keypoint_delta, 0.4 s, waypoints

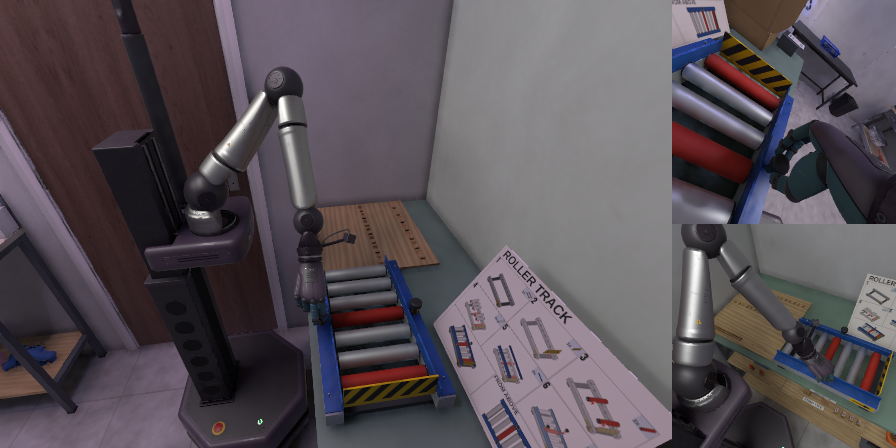R -63 635 562, 0 100 1, 4 1 -100, 24, tips 17 27 124, 25 66 126, 7 66 126, -10 43 56, -22 42 51. Base. Camera 745, -2 55 84, 100 3 0

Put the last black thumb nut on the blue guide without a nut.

R500498499507500495491499505t500499500i500501500m500502500r500500500l501499500 B500500500
